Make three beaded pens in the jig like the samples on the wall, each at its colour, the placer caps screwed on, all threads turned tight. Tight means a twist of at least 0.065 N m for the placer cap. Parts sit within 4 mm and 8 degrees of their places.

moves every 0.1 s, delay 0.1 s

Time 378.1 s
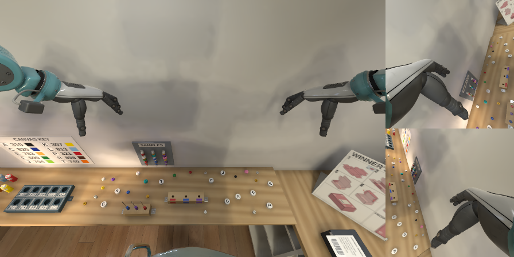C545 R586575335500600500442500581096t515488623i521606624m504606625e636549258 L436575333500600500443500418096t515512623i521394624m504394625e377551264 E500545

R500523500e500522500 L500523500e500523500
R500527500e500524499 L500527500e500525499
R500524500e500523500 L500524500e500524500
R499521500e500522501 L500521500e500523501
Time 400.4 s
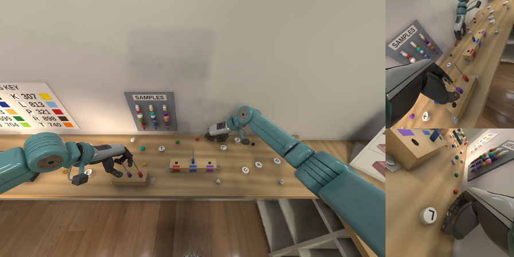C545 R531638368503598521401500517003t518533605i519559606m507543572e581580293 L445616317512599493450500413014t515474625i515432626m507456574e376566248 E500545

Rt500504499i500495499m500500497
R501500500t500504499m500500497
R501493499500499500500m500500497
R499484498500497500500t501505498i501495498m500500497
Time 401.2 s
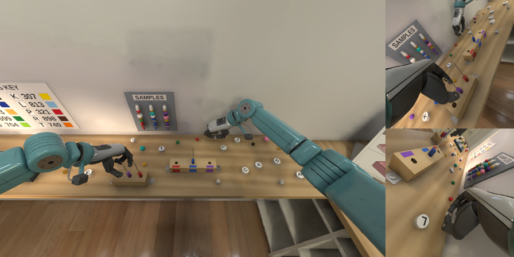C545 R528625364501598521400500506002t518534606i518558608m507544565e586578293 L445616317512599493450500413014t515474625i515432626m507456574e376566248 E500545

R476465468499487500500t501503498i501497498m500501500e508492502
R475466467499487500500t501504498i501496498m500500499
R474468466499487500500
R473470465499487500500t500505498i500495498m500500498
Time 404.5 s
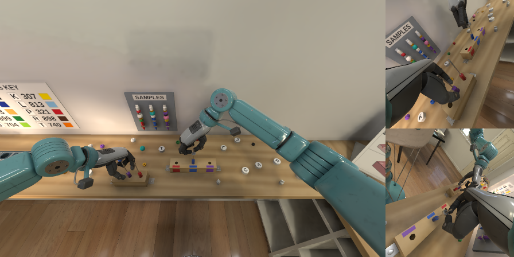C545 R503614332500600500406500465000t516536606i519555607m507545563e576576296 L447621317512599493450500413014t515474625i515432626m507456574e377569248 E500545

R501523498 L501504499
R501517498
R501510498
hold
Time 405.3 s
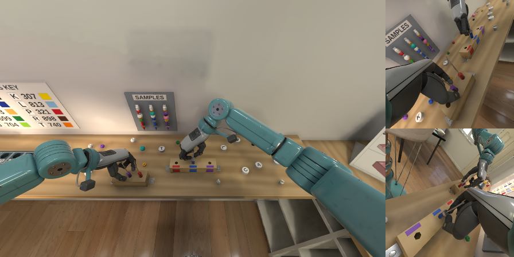C545 R503621332500600500406500465000t516535606i519556608m507545563e575579295 L447622317512599493450500413013t515473625i515433626m507456574e377569248 E500545

Rt500499500i500501500 L500501500i500506500
R501499498t500498500 Lt500495500i501506500
R501489499t501498501i500502500 Lt500495500i501506500
R501477499t501497501i500503500 Lt500495500i501506500
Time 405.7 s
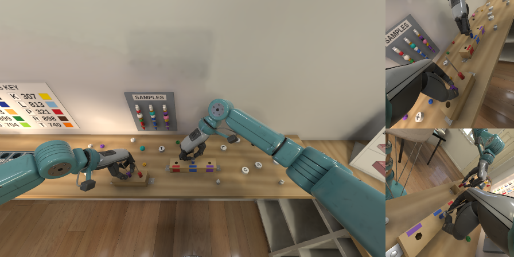C545 R503619332500600500406500465003t516534606i519557608m507545563e576578295 L447622317512599493450500413003t516466625i516441626m507456574e377569248 E500545

R500464500t500495500i499507500m500499502 Lt500495500i501506500
R501456500500501500500t500493500i499509500m500499506 L500498500t500497499i501504499
R504458501500505500500t500495500i499507500m500498507e508481508 L500491500t500493497i501507497m500500499
R509467503500509500500m500499507 L500481500t500489496i501511495m500500497
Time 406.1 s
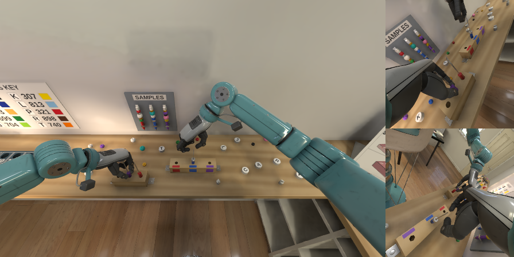C545 R505601332500600501405500470014t516526607i518567608m507543569e578572298 L447620317512599493450500413000t515465625i516443626m507456573e377569248 E500545

R519483505499513500500m500500505 L501467500t501489496
R530498507499516500500t501500500m500500504 L501457500t501489496i502511496m500500497
R537508509500518500500 L503454497m500500497
R540512509500519500500 L508456493m500500497
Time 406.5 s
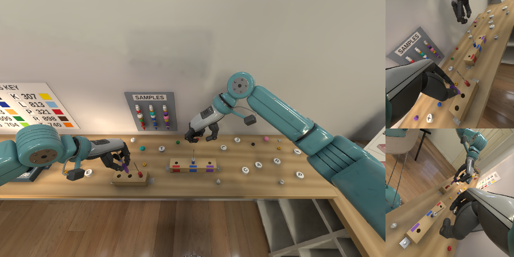C545 R516600335500600500400500490014t517526607i517567608m507543574e589572295 L447604316512599493451500413000t515464624i516443625m507456569e376563250 E500545

R540514509500519500500 L517468485
R540514510500519500500 L527482479m500500497
R540514510500519500500 L535493478
R541514510500519500500 L540499481t502489497m500500497
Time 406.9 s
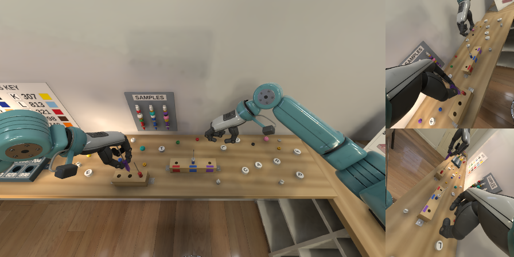C545 R535607340500600500403500523014t517526607i517567608m507543574e603575286 L460595308512599493450500413000t515464624i516443625m507456566e378565256 E500545

R541514510500519500500 L545502489
R540514510500519500500 L548502498m500499498
R541515510500519500500 L551501508
R541514510500520500500 L553501516
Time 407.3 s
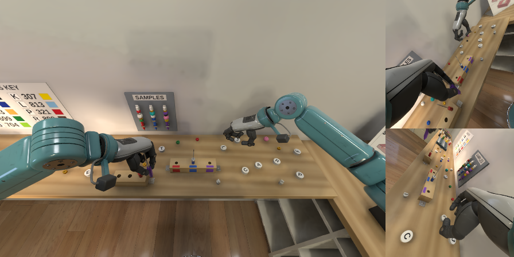C545 R553613344500600500413500550014t517526607i517567608m507543574e613576277 L481595308512599492450499413000t515464624i516443625m507455564e395577273 E500545

R541514509500520500500 L552501522
R540514509500519500500 L550502526
R540514510500519499500 L548502528
R540514510501519499500 L547502529
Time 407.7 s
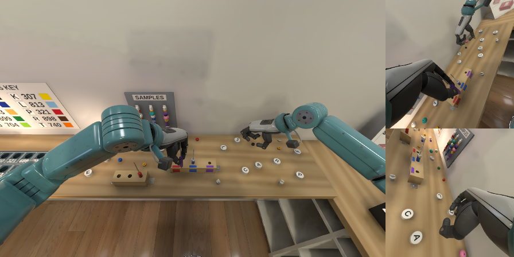C545 R570619349500600500431500573014t517526607i517567608m507543574e619576270 L503596320512599492450499413000t515464624i516443625m507455564e418581288 E500545

R540514510501519500500e512496487 L545505528
R540514509500519500500 L542509526
R541513510500520500500 L532519521
R540514510500520500500 L521529514e514507498
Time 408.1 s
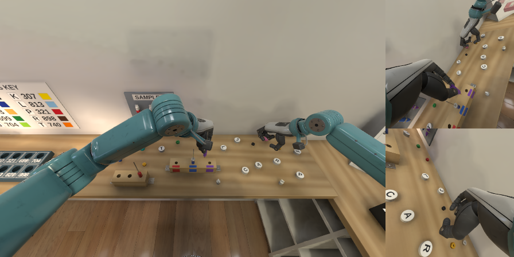C545 R588624353500600500455500589014t517526607i517567608m507543574e623574265 L519602329511599492450499413000t515464624i516443625m507455564e434580293 E500545

R539514509500519499500 L510530508e504509494
R538513509500518499500 L503525504e499509493
R532511507500515500500 L500515501
R524508506501511500500
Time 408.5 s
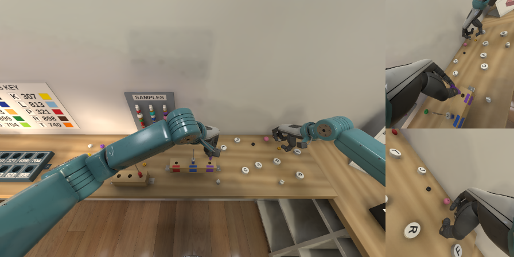C545 R602629356500600499476500597014t517526607i517567608m507543574e624575263 L520610331512599493450499413000t515464624i516443625m507455564e436583291 E500545

R513504503501506499500
hold
hold
R499500500500500500500
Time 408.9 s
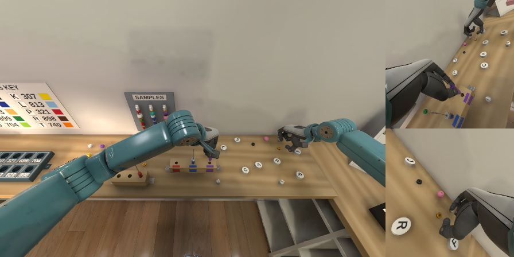C545 R605630357500600500482500598014t517526607i517567608m507543574e624575263 L520610331512599493450500413000t515464624i516443625m507455564e435583291 E500545

hold
L500502500
R500500500 L500505500
L500506500
L500506500
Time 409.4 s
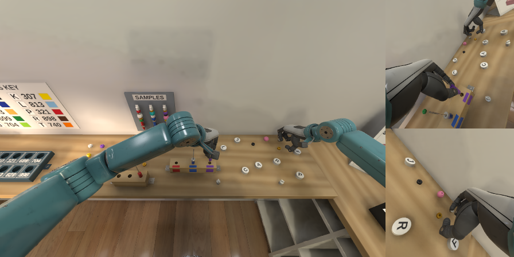C545 R605630357500600500482500598014t517526607i517567608m507543574e624575263 L520612331512599493450500413000t515464624i516443625m507455564e435584291 E500545

L500506500
L500506500
L500506500
L500506499
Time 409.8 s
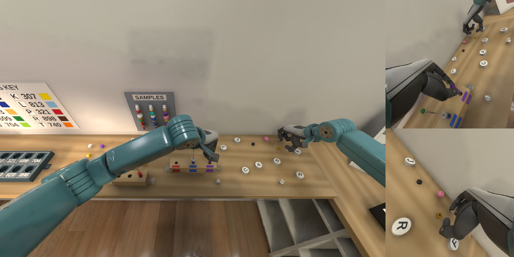C545 R605630357500600500482500598014t517526607i517567608m507543574e624575263 L520615331512599493450500413000t515464624i516443625m507455564e435585290 E500545

L500505499
L500505500
L500506501
L500506500
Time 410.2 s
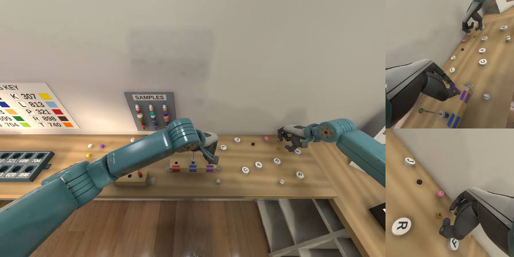C545 R605630357500600500482500598014t517526607i517567608m507543574e624575263 L520617331512599493450500413000t515464624i516443625m507455564e435586289 E500545

L500506500501500500500
L500506500
L500506500
L500506500
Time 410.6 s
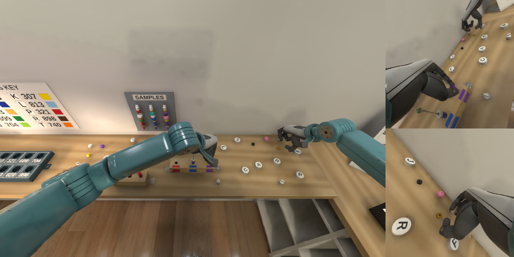C545 R605630357500600500482500598014t517526607i517567608m507543574e624575263 L520620331512599493450500413000t515464624i516443625m507455564e435587288 E500545

L500506500
L500505500t503489497m500500499
L500504500
hold
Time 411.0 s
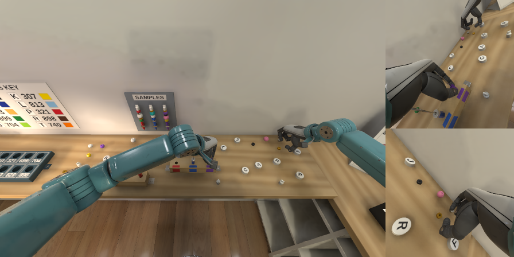C545 R605630357500600500482500598014t517526607i517567608m507543574e624575263 L520622331512599493450500413000t516464624i516443625m507455563e435588287 E500545

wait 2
L500501500t501494498i501506498
Lt500499500i500501500
Lt500501500i500499500
L501497500t500501500i500499500
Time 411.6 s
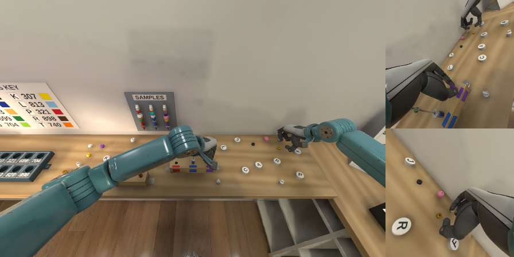C545 R605630357500600500482500598014t517526607i517567608m507543574e624575263 L520622331512599493450500413002t516466625i516442626m507455563e435588287 E500545

L500488500t500502500i500498500
L500477500t500502500i499497500
L500464500t500507500i499492500m500500502
L500455500i499492500m500501507
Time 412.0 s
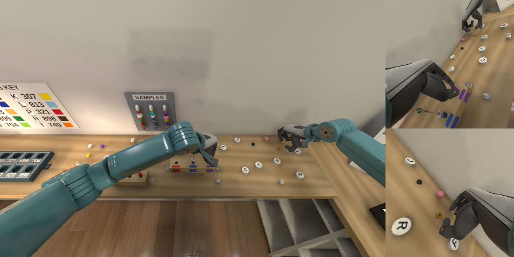C545 R605630357500600500482500598014t517526607i517567608m507543574e624575263 L520615331512599493450500413006t516468625i516440626m507455563e435585290 E500545

L498456499t499505500m500501505e501480515
L493463497m500503505
L481477492m499501504
L469490487m499501504
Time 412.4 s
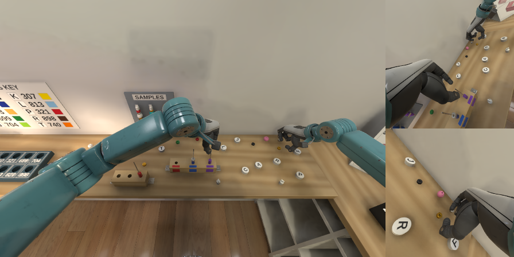C545 R605630357500600500482500598014t517526607i517567608m507543574e624575263 L518598330512599494450501413014t515474625i515433626m507458570e433578294 E500545

L458498481
L451500479m500499502
L448502479
L447502479
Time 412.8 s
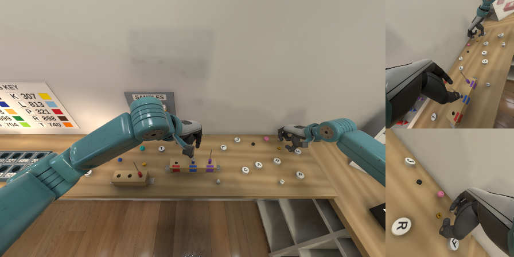C545 R605630357500600500482500598014t517526607i517567608m507543574e624575263 L497597321512599494451501413014t515474625i515432626m506457573e414580286 E500545

L446502481m500499501
L446502484
L447502491e449480461
L449503498
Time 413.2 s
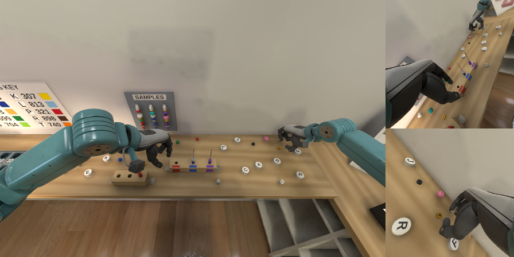C545 R605630357500600500482500598014t517526607i517567608m507543574e624575263 L474598314512599494450501413015t515474625i515432626m506456574e392576270 E500545

L454508505
L462515510
L474527510
L485536507
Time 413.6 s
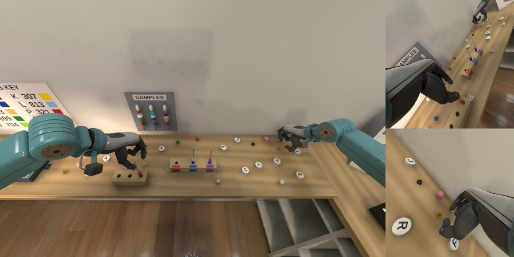C545 R605631357500600500482500598014t517526607i517567608m507543574e624575263 L458602316512599493450500413015t515474625i515432626m506456574e381570257 E500545

L493534503
L498526501
L500514500
L500505500
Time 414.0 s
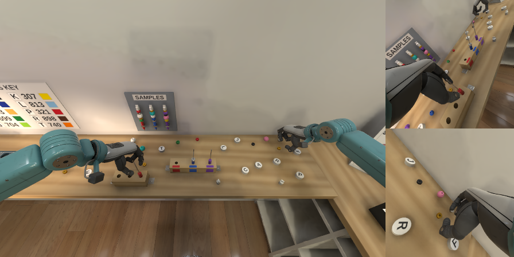C545 R605630357500600500482500598014t517526607i517567608m507543574e624575263 L455615317512599493450500413015t515474625i515432626m506456574e381572254 E500545

hold
hold
L502504499
L503509498
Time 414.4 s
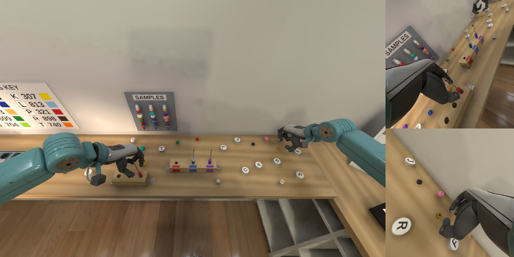C545 R605630357500600500482500598014t517526607i517567608m507543574e624575263 L456617317512599493450500413015t515474625i515432626m506456574e381573254 E500545

L503511498
L502511499
L501509500
L501507499
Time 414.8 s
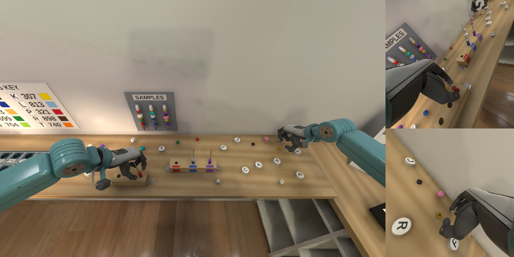C545 R605630357500600500482500598014t517526607i517567608m507543574e624575263 L457621317512599493450500413015t515474625i515432626m506456574e382575253 E500545

hold
hold
hold
L500500501t500493500i500507500
L500501501
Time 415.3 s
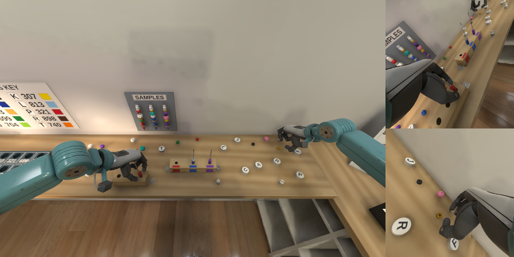C545 R605630357500600500482500598014t517526607i517567608m507543574e624575263 L457622317512599493450500413014t515474625i515432626m506456574e382575253 E500545

Lt500494500i501507500
Lt500494500i501507500
Lt500494500i501507500
Lt500494499i501507499
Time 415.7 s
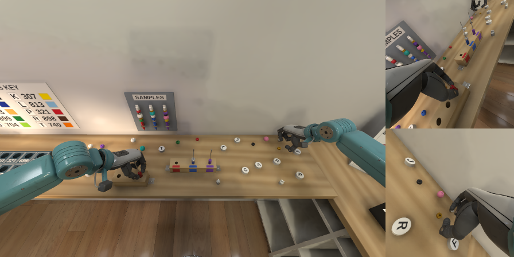C545 R605630357500600500482500598014t517526607i517567608m507543574e624575263 L457622317512599493450500413002t515466625i516441626m506456574e382576253 E500545

Lt500496498
L500499500t500492497i501508497m500500498
L500492499t501488496i502512495m500500497
L500482500m500500497
